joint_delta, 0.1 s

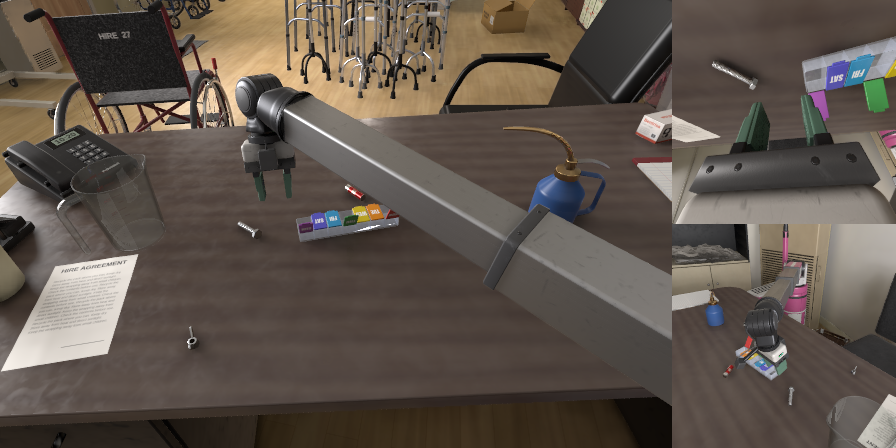R joints 57 98 340 372 11 -110 -138, 619 -991 99, 3 29 -96, -99 11 1, 42. Camera 620 -332 559, -13 -75 -65, -97 22 -5

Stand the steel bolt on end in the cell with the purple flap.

R483486518518478494385500
